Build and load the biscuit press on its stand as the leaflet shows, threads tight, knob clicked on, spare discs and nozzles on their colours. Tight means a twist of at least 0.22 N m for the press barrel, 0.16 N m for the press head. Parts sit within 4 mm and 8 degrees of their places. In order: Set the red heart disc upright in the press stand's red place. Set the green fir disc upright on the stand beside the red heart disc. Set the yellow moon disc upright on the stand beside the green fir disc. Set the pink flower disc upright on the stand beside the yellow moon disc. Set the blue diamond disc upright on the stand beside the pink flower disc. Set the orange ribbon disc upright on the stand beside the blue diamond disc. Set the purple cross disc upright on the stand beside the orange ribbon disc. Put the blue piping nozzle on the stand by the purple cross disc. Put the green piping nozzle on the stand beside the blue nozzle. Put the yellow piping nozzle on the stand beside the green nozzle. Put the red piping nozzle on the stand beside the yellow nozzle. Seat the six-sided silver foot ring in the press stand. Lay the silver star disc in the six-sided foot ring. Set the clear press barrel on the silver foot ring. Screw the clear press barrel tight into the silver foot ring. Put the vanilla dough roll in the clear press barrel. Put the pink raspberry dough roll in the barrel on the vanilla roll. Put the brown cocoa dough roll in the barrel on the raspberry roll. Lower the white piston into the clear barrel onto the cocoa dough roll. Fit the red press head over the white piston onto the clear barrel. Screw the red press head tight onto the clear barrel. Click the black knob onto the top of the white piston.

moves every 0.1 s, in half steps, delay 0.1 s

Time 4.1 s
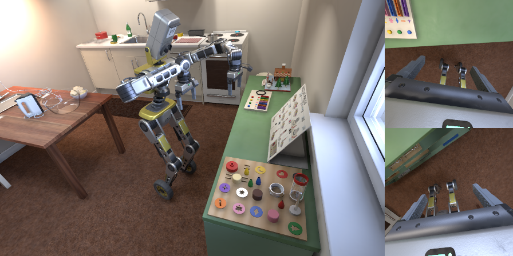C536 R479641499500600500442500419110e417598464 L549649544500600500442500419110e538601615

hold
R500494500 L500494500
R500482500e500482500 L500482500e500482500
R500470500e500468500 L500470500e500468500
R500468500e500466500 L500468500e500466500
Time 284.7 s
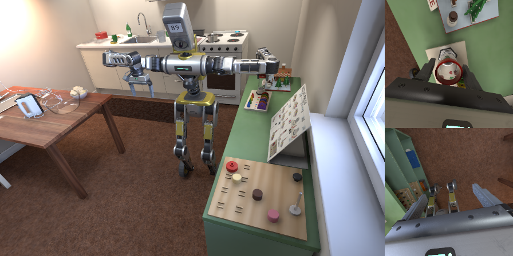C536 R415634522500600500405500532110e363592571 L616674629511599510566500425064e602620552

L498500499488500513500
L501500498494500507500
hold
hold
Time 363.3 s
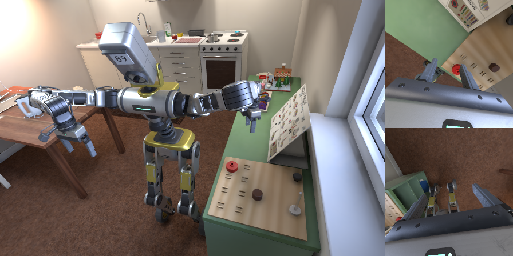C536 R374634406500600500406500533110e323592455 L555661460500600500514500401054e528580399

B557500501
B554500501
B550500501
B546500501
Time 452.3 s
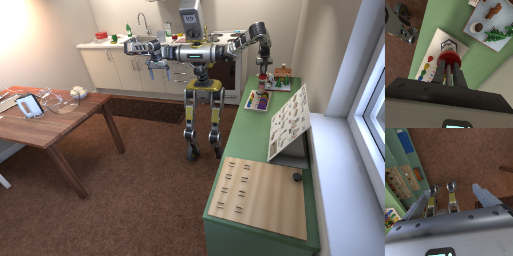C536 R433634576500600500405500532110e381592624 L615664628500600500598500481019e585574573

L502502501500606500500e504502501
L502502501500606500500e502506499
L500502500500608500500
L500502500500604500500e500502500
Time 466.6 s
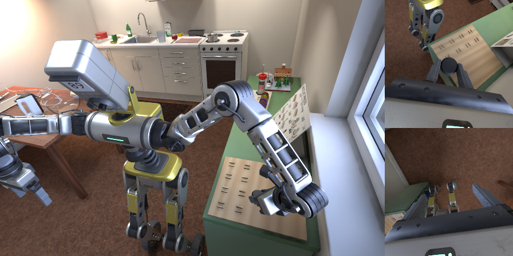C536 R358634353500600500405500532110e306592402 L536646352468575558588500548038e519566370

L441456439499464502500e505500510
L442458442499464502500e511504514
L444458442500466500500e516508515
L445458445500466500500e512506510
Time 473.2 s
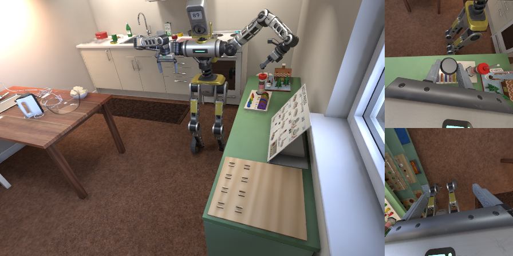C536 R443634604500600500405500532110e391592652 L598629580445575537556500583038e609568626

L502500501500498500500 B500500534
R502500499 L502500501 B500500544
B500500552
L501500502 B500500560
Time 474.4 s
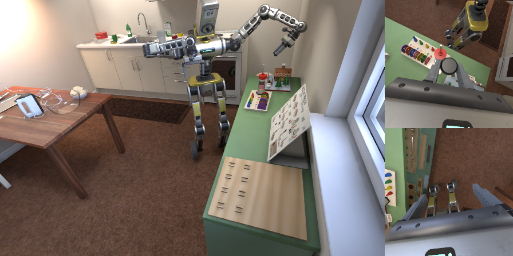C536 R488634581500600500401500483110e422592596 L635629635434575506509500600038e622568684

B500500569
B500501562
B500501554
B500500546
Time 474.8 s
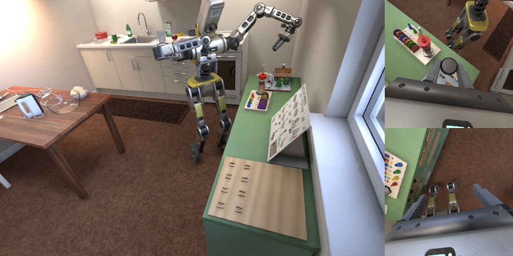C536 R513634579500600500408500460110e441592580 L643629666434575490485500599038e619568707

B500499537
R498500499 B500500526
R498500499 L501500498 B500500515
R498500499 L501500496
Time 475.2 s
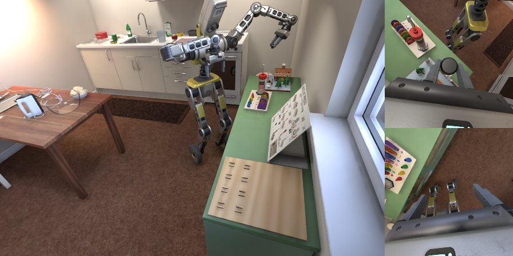C536 R524634580500600500414500450110e453592572 L643629681436575482473500596038e615568720

hold
hold
hold
hold
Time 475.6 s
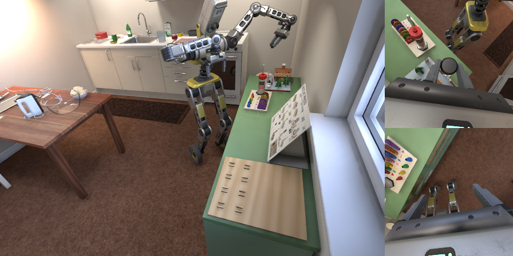C536 R525634580500600500414500449110e454592572 L643629682436575482473500596038e615568720

hold
R506502502499496496460 L494502486500496500500
R515504506498492491460 L484504468500490500500
R530508513494488484460 L472508446500482500500e491500516
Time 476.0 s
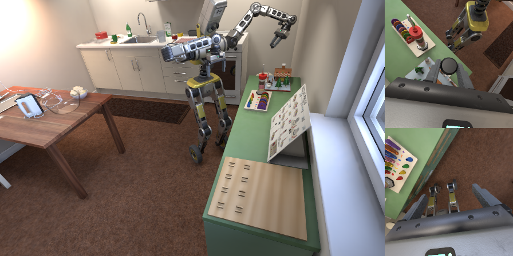C536 R525634580501600500415501448093e454592572 L643629681436575481472500596038e615567720

R539512517492482479470 L462510424500474500500e495510532
R546514522493478475500 L457510411500470500500e494504521
R550514521493478473500 L455510406500468500500e494500513
R550514521491478472500 L453512405500466500500e493498508
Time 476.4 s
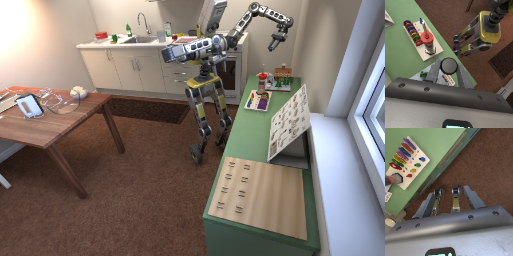C536 R532636583513599496421508439070e454594571 L637631669439575473459500591038e614568723

R551512525490478470500 L452512407498464499500e498502508
R549514525492476471500 L453510411498464499500e495498503
R550512523491476472500 L452510415498464501500e498500499
R548512522491478472500 L453512418500464500500e498494491
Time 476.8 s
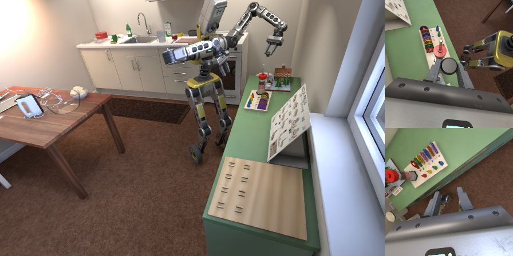C536 R544640589537593494438520424040e455598570 L625634646449575457435500576038e613567724

R549512525492478471500 L456512423500464500500e503494488
R547512524494478471500 L463508435498470499500e503492484
R547512526493476473500 L471506450498478499500e501494484
R547510526491478472500 L484504470500486500500e503500490
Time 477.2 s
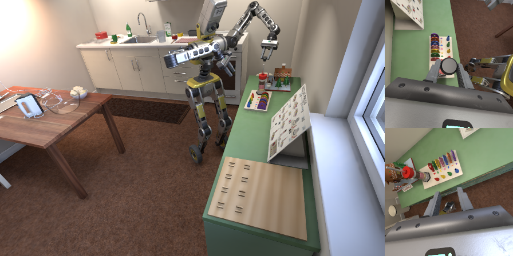C536 R554642594556583497456526414040e457603568 L615636630461575446418500558038e613566722

R547510526491478472500 L494502486e504504499
R547510526491478472500 L497500495
R547510526491478472500 L499500498500498500500
R547510526491476472500
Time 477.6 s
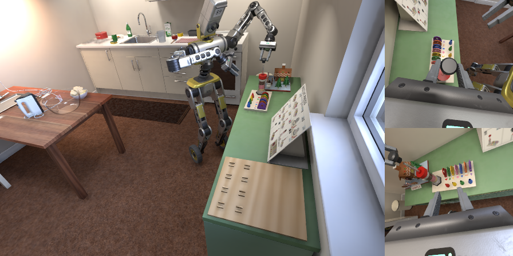C536 R565645599571570502477527407040e460609567 L613637626465575444415500553038e614566720

R547510526492476471500
R546510528492478471500
R546508528491478472500
R544508527491478472500
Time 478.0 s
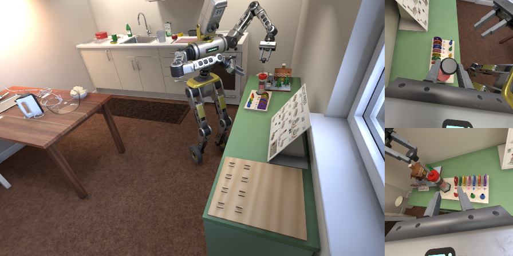C536 R574647604582556511496524403040e464618566 L613637626465575443414499552038e613566720

R545510525491478472500
R542510527491478472500
R542508527491478472500
R542508529493478473500
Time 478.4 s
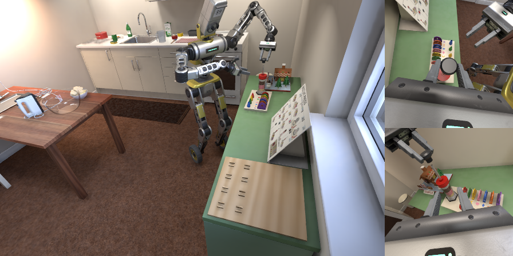C536 R583649610589540522517516403040e470627567 L613637626465575443414500552038e613566720

R542510529493478473500
R542512527492480477500
R545510525493484481500
R549508527497490489500
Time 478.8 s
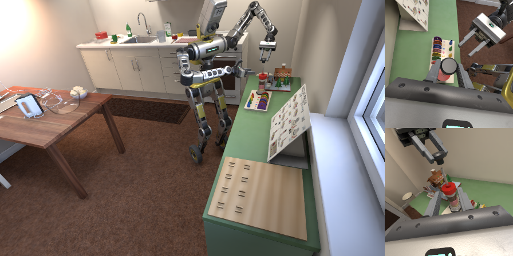C536 R593651616591523535535505406040e478632568 L613637626465575443414500552038e613566720

R547510524500496494500
R535508516
R521504508
R510500503
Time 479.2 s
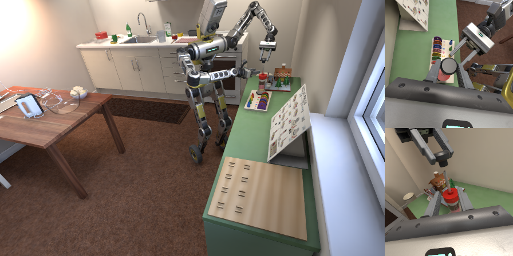C536 R603653622590517541541500409040e488636571 L613637626465575443414499552038e613566720

hold
hold
hold
hold
R505502504500500500496
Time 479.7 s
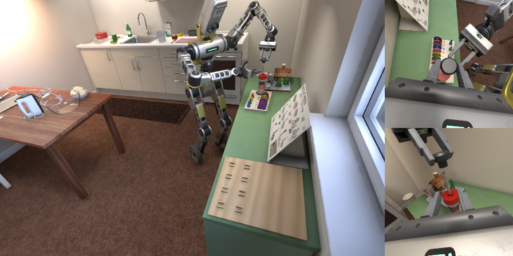C536 R605653622590517540541500409040e489636572 L613637626465575443414500552038e613566720

R512502508
R525504515
R534508520
R539508524
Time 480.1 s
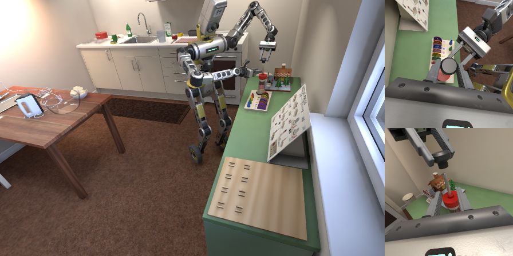C536 R607654624590517540541500409036e492637573 L613637626465575443414500552038e613566720

R541508522
R543508519
R539508517
R532506513
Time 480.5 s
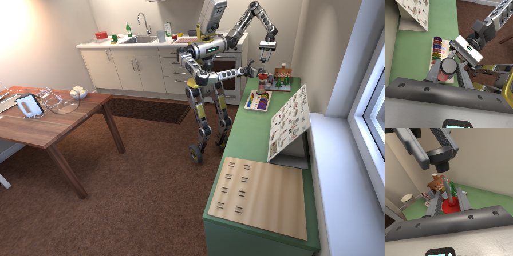C536 R616655629590517541541500409036e501639577 L613637626465575443414500552038e613566720

R522504511
R511502505
R505502504
hold
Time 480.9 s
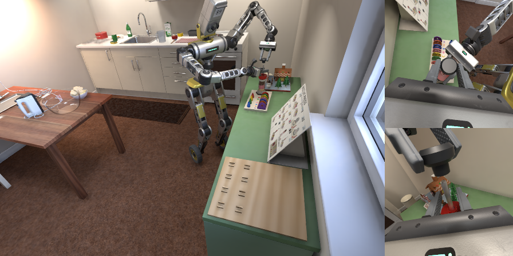C536 R621656631590517540541500409036e506639580 L613637626465575443414500552038e613566720

hold
R501500498499500502464
hold
R500500500500500500500
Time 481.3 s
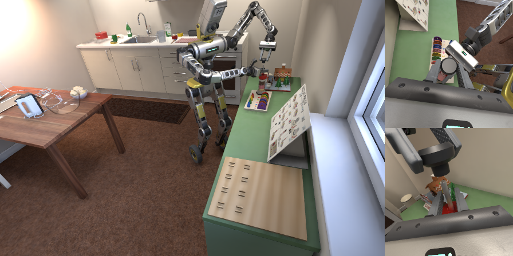C536 R622657631590518540541500409013e507639580 L613637626465575443414500552038e613566720

hold
hold
hold
L503506505
L505512510498502499500
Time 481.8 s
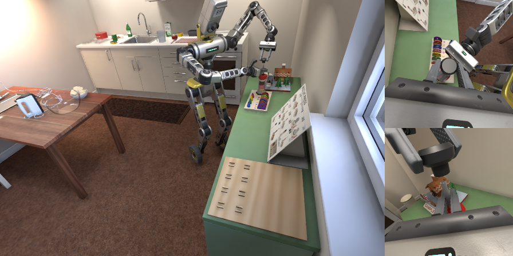C536 R622657631590518540541500409009e507639580 L613637626465575443414499552038e613566720

L506516508
L505516506
L501514502
L500512500
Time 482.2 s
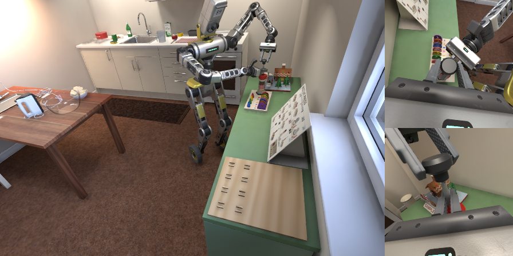C536 R622657631590518540541500409009e507639580 L614640627465574443415500552038e615568721

L500510500
L500508500
hold
hold
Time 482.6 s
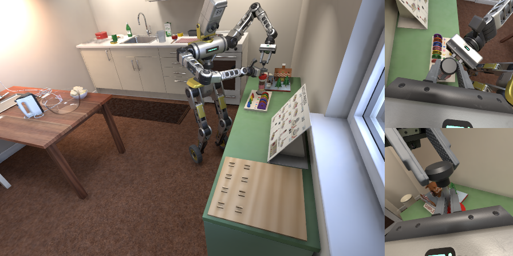C536 R622657631590517540541500409009e507639580 L614642627465574443415500552038e616568721

hold
R500494500 L500500500
R500490500 L500502500
R500484500 L500504500
R500484500 L500506500
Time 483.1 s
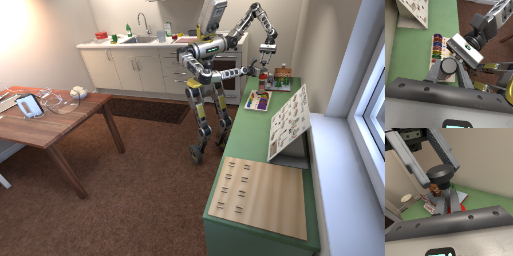C536 R622656631590518540541500409009e507638580 L614642627465574443415500552038e616568721

R499480502 L499508502
R499474502 L499514502
R499470502 L499518502502500501500
R499468502 L499522502
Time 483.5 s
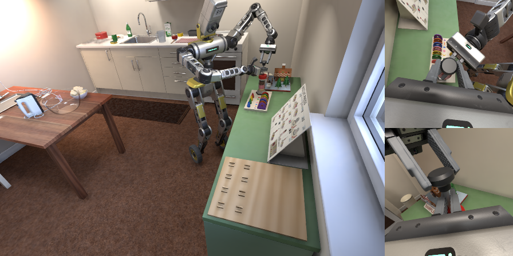C536 R622654631590519540541500409009e507637580 L614642627465574442415500552038e616569721

hold
R499472504
hold
hold
R499484504 L497518503
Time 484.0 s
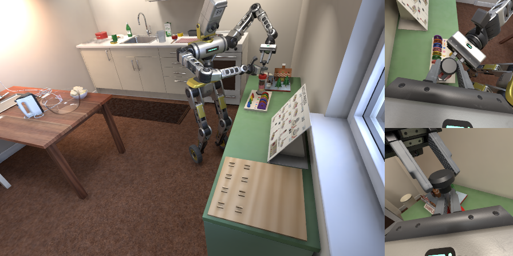C536 R622653631590519540540500409009e507636579 L615641627464573442415500553038e616569722

R499494504 L497514503
R499502502 L498512501
R500510500
R500512500 L500506500
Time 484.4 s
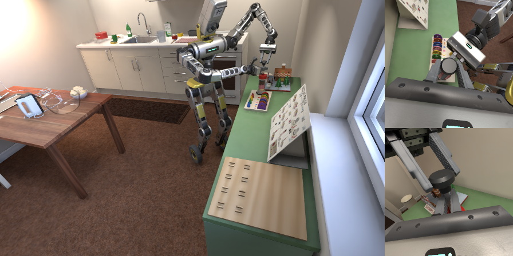C536 R622654631590518540541500409009e507637580 L614642628465574442415500552038e616569721

R498512499
R498510499 L498498499
hold
hold
R500510500 L500502500
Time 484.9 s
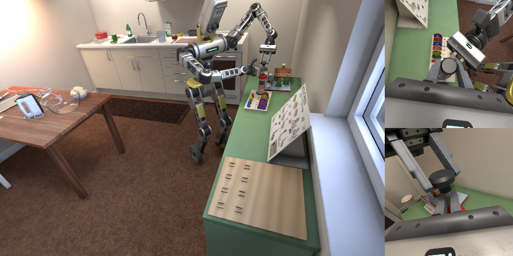C536 R622654631590517541541500409009e507638580 L614643628465574443415500552038e616568720

R500514500 L500508500
L500510500
R500510500500500500532 L500508500500500500518
hold
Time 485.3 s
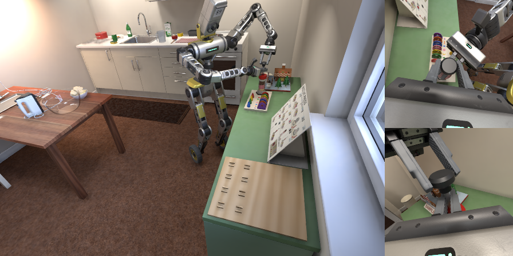C536 R622656631590517540541500409009e506639580 L614644627465574443415500552038e617569720

L500504500
hold
R499500498 L500500500
R491498495 L500492500
